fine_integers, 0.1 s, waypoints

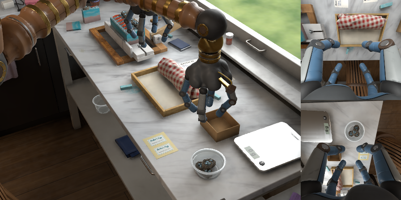R 661 -350 205, 0 0 -100, -71 70 0, 57, tips 0 -38 179, 38 0 179, 0 38 179, -38 0 179. L 685 111 234, 0 0 -100, 71 -70 0, 99, tips 0 59 179, 59 0 179, 0 -59 179, -59 0 179. Base. Camera 133 -1141 965, 32 73 -61, 90 -43 -4
66128,-34963,20530,12114,-28985,61,5657,0,-3836,17892,3796,-31,17862,-22,3780,17863,-3761,0,17852,68532,11060,23354,28953,12178,10,9890,0,5920,17899,5866,18,17874,4,-5930,17898,-5864,28,17890,0,0,0

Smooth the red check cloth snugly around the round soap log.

done
